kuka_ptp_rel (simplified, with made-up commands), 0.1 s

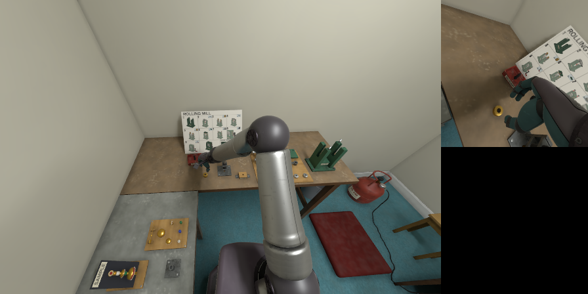R joints -19 48 15 95 -19 2 1, 541 325 895, 0 0 -100, 73 69 0, 40, tips 15 20 124, 24 74 125, 6 75 125, -10 41 66, -22 38 60. Torso joints 724. Base. Camera 23 166 1612, 70 9 -71, 13 -99 0

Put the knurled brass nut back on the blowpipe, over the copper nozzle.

PTP_REL {A1 -0.32, A2 0.98, A3 -0.36, A4 -0.24, A5 -0.07, A6 -0.80, A7 -0.12}
GRIP(39.9)
